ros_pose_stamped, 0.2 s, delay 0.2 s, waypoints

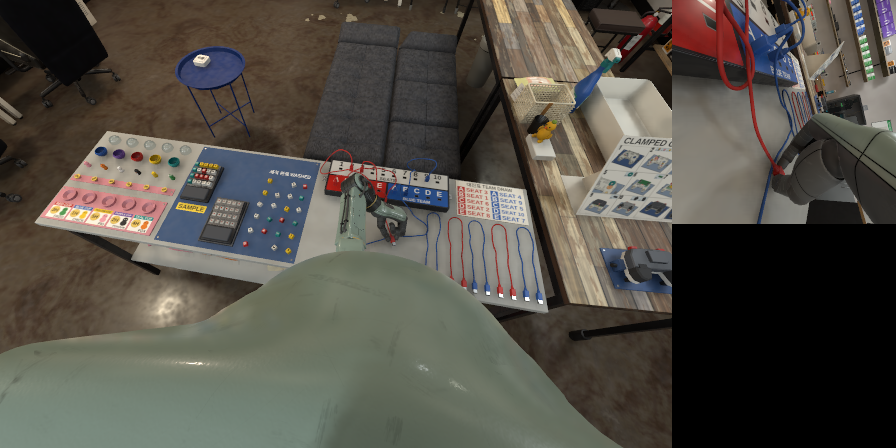R 551 -93 19, -48 -25 -84, 38 -92 5, 1, tips 19 41 148, 22 71 150, 8 53 82, -14 49 73. Base. Camera 92 14 921, 45 11 -88, 23 -97 0
pose: {position: {x: 0.5505, y: -0.0932, z: 0.0191}, orientation: {x: 0.942, y: 0.180, z: -0.270, w: 0.080}}
gripper: {position: 0.0014}
thumb: {thumb_x: 0.0192, thumb_y: 0.0411, thumb_z: 0.1483}
index: {index_x: 0.0222, index_y: 0.0707, index_z: 0.1499}
middle: {middle_x: 0.0083, middle_y: 0.0526, middle_z: 0.0816}
ring: {ring_x: -0.0138, ring_y: 0.0493, ring_z: 0.0725}
base: {forward: 0.0000, left: 0.0000, turn_left: 0.000}

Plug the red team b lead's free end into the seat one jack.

pose: {position: {x: 0.5507, y: -0.0932, z: 0.0250}, orientation: {x: 0.942, y: 0.180, z: -0.270, w: 0.080}}
gripper: {position: 0.0000}
thumb: {thumb_x: 0.0202, thumb_y: 0.0475, thumb_z: 0.1464}
index: {index_x: 0.0225, index_y: 0.0637, index_z: 0.1481}
middle: {middle_x: 0.0083, middle_y: 0.0537, middle_z: 0.0779}
ring: {ring_x: -0.0138, ring_y: 0.0501, ring_z: 0.0700}
